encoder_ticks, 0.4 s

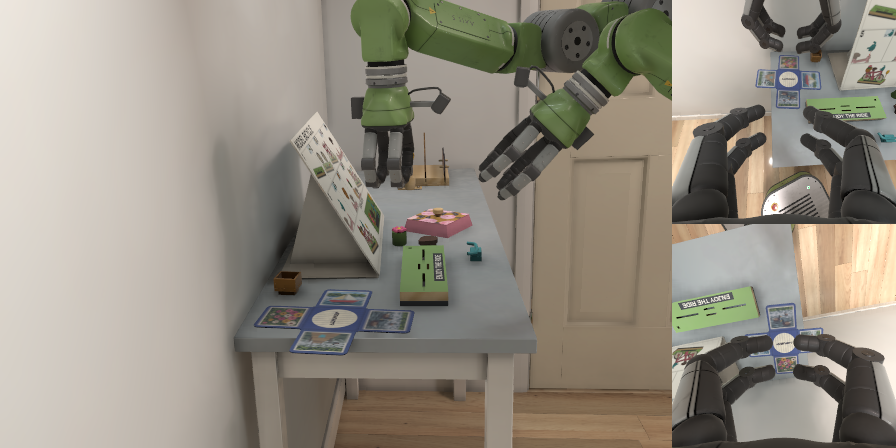R joints -8 6 62 40 128 137 76, 565 -132 222, -1 0 -100, 51 86 0, 20, tips 18 -18 131, 18 17 131, -18 17 131, -18 -18 131. L joints -43 -17 15 124 139 93 -103, 429 -57 236, 64 -31 -71, -44 -90 0, 42, tips 18 29 147, 18 -29 147, -18 -29 147, -18 29 146. Torso joints 830. Base. Camera 892 833 457, -23 -93 -27, -97 26 -5
1958,2115,2749,2502,3504,3612,2918,20,18,-18,131,18,17,131,-18,17,131,-18,-18,131,1555,1850,2214,3463,3635,3110,879,42,18,29,147,18,-29,147,-18,-29,147,-18,29,146,830,0,0,2048

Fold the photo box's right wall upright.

1952,2105,2760,2506,3497,3619,2919,20,18,-18,131,18,18,131,-18,18,131,-18,-18,131,1556,1840,2215,3474,3636,3108,880,42,18,29,147,18,-29,147,-18,-29,147,-18,29,147,830,59,-70,2084
